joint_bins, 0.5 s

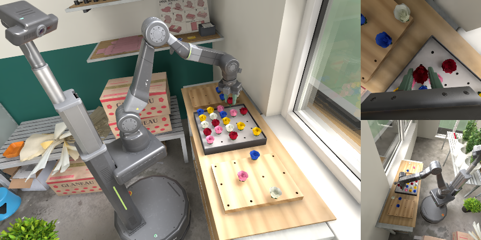R joints 19 37 77 4 60 -35, 563 -225 111, 11 3 -99, 26 -97 0, 35. Torso joints 456. Base. Camera -156 -852 751, 41 67 -62, 79 -60 -12

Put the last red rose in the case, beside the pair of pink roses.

128 134 133 129 116 127 77 128 128 128 128
